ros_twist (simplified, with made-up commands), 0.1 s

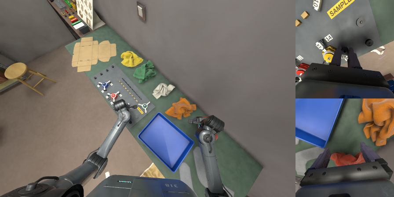R 299 -330 144, 0 0 -100, 100 0 0, 94. L 393 191 52, 1 0 -100, -100 -3 -1, 23. Base. Camera 216 4 869, 36 2 -93, 7 -100 0

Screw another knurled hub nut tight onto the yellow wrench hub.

right_twist: {linear: {x: 0.000, y: 0.000, z: 0.000}, angular: {x: 0.00, y: 0.00, z: 0.00}}
right_gripper: {position: 0.094}
left_twist: {linear: {x: 0.117, y: 0.103, z: 0.062}, angular: {x: 0.02, y: -0.01, z: 1.24}}
left_gripper: {position: 0.000}
cmd_vel: {linear: {x: 0.000, y: 0.000}, angular: {z: 0.00}}
